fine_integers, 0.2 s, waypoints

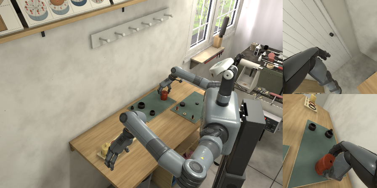R 418 -610 949, 1 -1 -100, 87 49 0, 51, tips 17 13 123, 27 80 124, 6 80 124, -14 43 56. L 508 339 1230, 0 -1 -100, -56 -83 1, 96, tips 17 13 122, 29 -106 123, 6 -107 125, -18 -107 121. Camera 236 1042 2169, 18 -78 -60, -97 -24 2
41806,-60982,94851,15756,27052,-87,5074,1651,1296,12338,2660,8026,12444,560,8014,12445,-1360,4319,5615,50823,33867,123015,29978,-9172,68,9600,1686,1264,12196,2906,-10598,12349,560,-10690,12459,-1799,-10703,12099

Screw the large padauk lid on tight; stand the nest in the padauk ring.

41696,-60685,94335,20590,23706,-123,3577,2083,5153,11263,2467,6020,12082,560,6148,11952,-1349,4323,5608,50712,33908,123040,29978,-9168,79,9600,1684,1264,12196,2906,-10598,12349,560,-10690,12459,-1799,-10703,12099
